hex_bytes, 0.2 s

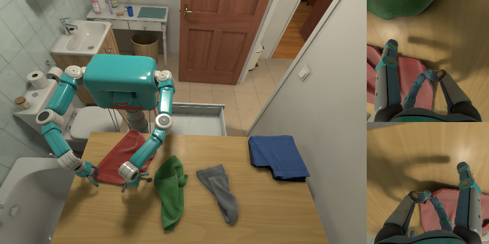R -466 1004 321, 12 99 2, 80 -11 58, 2, tips 0 0 121, 75 0 122, 0 15 122, -75 0 122. L -220 1005 279, -4 100 5, 61 6 -79, 0, tips 0 -1 121, 77 0 122, 0 -15 121, -76 0 122. Base. Camera 1881, 4 82 57, 100 -4 0

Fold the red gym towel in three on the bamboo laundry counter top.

7FF8027F0800800800FFF8008008008008008008008008008008008008007FF7F0800800800FFF800800800800800800800800800800800800800800800
